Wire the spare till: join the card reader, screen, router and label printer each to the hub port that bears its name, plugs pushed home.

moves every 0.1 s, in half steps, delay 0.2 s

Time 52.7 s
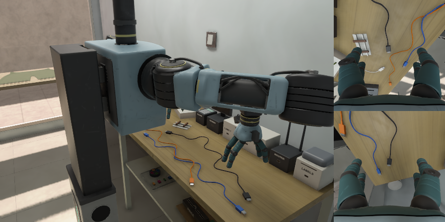C522 R563617433500600500597500522112t519434631i519566631m481566631r481434631e564539360 L504617543500600500444500417112t519566631i519434631m481434631r481566631e433538562

hold
hold
hold
hold
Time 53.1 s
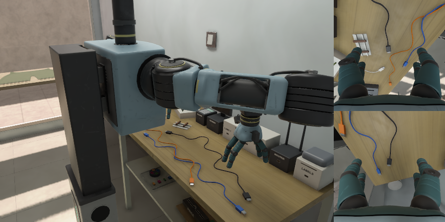C522 R564617434500600500597500522112t519434631i519566631m481566631r481434631e564539361 L504617543500600499444500417112t519566631i519434631m481434631r481566631e433538562

R498502498t500511500i500489500m500489500r500511500 L498502498t500489500i500511500m500511500r500489500
R500506500t500512500i500488500m500488500r500512500 L500506500t500488500i500512500m500512500r500488500
R500514500500502500500t500511500i500489500m500489500r500511500 L500514500500498500500t500489500i500511500m500511500r500489500
R498520500t500511499i500490499m500490499r500510499 L500520498t500489499i500510499m500510499r500489499
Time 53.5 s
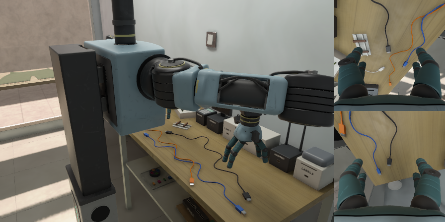C522 R564618434500600500597500522100t519442632i519559632m481559632r481441632e564539361 L504617543500600500444500417100t519558632i519441632m481441632r481559632e434538562

R498526500500504500500t500511499i500489500m500489500r500511500 L500526498500496500500t500489499i500511500m500511500r500489500
R498526500t500511494i500489496m500489496r500511496 L502526498t500489494i500511496m500511496r500489496
R498528500500504500500t500514486i500488489m500488489r500512489 L502528498500496500500t500486487i500512490m500512490r500488489
R498528500t500516483i500485485m500485485r500515485 L502528498t500484482i500515484m500515484r500485484
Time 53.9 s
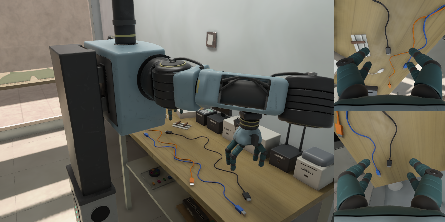C522 R564622434500600500598500521075t519456630i519546631m481546631r481454631e565541362 L504622543500600499445499416075t519544630i519453631m481453631r481546631e435539562

R498528500500504500500t500513486i500485484m500485484r500515484 L500528498500496498500t500487486i500515484m500515484r500485484
R498528498t500510490i500488487m500488487r500512487 L500528498t500491490i500512487m500512487r500488487
R498526498502504498500t500508495i500491491m500491491r500509491 L500526498500496500500t500491495i500509491m500509491r500491491
R498526500t500509497i500492495m500492495r500508495 L500526498t500491497i500508495m500508495r500492495
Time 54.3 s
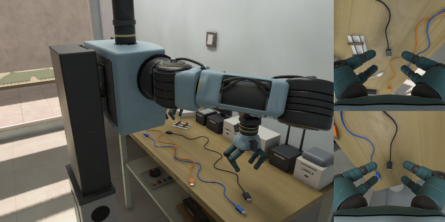C522 R564627434500600499598501518038t519474611i519528613m481528613r481472613e565542363 L505627543500600499447500415039t519527611i519472613m481472613r481528613e437541562

R500526500500504500500t500503499i500491497m500491497r500509497 L502526498502496500500t500497498i500509497m500509497r500491497
R500528500500504500500t500501499i500498499m500498499r500502499 L502528500t500496500i500503499m500503499r500497499
R500528500t500507497i500494496m500494496r500506496 L502528498500496498500i500505499m500505499r500495499
R498528500t500503500i500497500m500497500r500503500 L502528500t500496498i500505497m500505497r500496497
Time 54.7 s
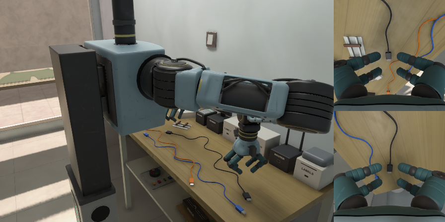C522 R564632434500600500599500516026t519479609i519521610m481521610r481479610e566544365 L506632543500600500449500414025t519520609i519479610m481479610r481521609e440542562

R498526500500504500500t500504498i500492496m500492496r500508496 L500526498500496500500t500499500i500503500m500503500r500497500
R498528500t500499501i500500501m500500501r500500501 L500526498i500501500m500501500
R500526500500504500500i500500501m500500501r500500501e505508515 L502526498500496500500
R498528498500504500500i500502502r500498502e504508511 L502528498
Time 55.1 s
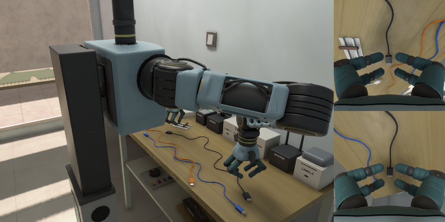C522 R564637434500600500599500515017t519483608i519516607m481516607r481484607e566547366 L506637543500600500451500413020t519518609i519482609m481482609r481518608e442544562

R498526500m500501501e504508511 L502528498500496498500
R498526500502504498500e504510511 L500528498e517504498
R500526500 L500526498
R498526500 L500524500500498500500
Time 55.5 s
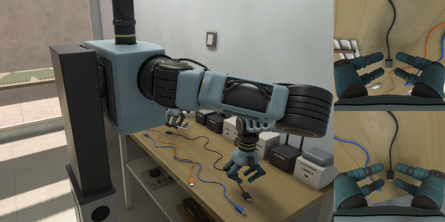C522 R564642434500600500599500512019t519482609i519518609m481518609r481482609e567548368 L507642543500600500452500412020t519518609i519482609m481482609r481518609e445546562

R498520500500502500500 L500520500
R498514498 L500514500
hold
hold
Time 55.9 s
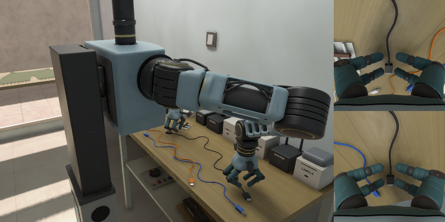C522 R564646434500600500599500511019t519482609i519518609m481518609r481482609e567550370 L507646543500600500453500412020t519518609i519482609m481482609r481518609e447547562

hold
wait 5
R500506500 L500508498
R500516500 L501518496500498500500
R502524502 L501526496
